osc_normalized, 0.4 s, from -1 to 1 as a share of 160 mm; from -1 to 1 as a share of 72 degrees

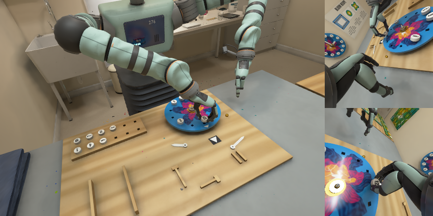R 543 39 64, -1 0 -100, 65 76 -1, 16, tips 13 24 104, 17 53 105, 4 53 105. L 480 237 79, 0 0 -100, -77 64 0, 48, tips 13 2 103, 12 -80 105, 5 -37 62. Base. Camera 915 -239 480, -74 25 -62, 40 91 -10

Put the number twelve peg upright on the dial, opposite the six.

[0.003, -0.002, -0.011, 0.000, 0.000, 0.000, 0.96, -0.006, -0.029, 0.011, 0.003, 0.018, 0.006, -0.002, 0.013, 0.001, 0.000, -0.003, 0.001, 0.000, 0.000, 0.000, -0.19, 0.000, 0.000, 0.000, 0.000, 0.000, 0.000, 0.000, 0.000, 0.000, 0.000, 0.000, 0.000]
